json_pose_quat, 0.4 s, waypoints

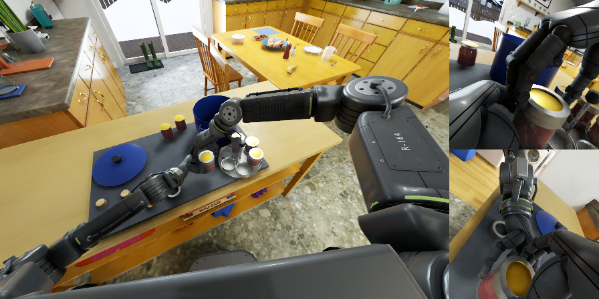R 460 18 130, -1 -1 -100, -8 100 0, 49, tips 12 8 104, 21 69 105, 6 69 105, -8 36 47, -18 35 43. L 458 21 83, 11 -88 -45, -99 -13 0, 47, tips 12 -9 105, 20 -69 106, 5 -69 105, -8 -36 48, -18 -35 43. Base. Camera 130 -8 582, 61 -8 -79, -12 -99 0
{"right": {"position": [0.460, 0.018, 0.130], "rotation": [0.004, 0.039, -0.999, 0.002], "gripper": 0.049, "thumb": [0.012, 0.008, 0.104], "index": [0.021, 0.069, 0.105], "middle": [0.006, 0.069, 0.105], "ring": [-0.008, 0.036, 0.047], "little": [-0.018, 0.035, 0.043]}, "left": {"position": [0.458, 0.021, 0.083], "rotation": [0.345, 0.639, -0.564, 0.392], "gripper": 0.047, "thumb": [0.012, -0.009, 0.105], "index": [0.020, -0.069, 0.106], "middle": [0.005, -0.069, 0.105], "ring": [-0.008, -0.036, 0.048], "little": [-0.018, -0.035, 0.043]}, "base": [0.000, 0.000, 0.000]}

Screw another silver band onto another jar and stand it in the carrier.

{"right": {"position": [0.458, 0.016, 0.130], "rotation": [0.004, -0.285, -0.959, 0.001], "gripper": 0.034, "thumb": [0.015, 0.046, 0.093], "index": [0.018, 0.049, 0.101], "middle": [0.005, 0.051, 0.100]}, "left": {"position": [0.455, 0.020, 0.083], "rotation": [0.263, 0.737, -0.431, 0.450], "gripper": 0.032, "thumb": [0.013, -0.018, 0.103], "index": [0.020, -0.064, 0.106], "middle": [0.005, -0.063, 0.105], "ring": [-0.008, -0.036, 0.047], "little": [-0.018, -0.035, 0.044]}}
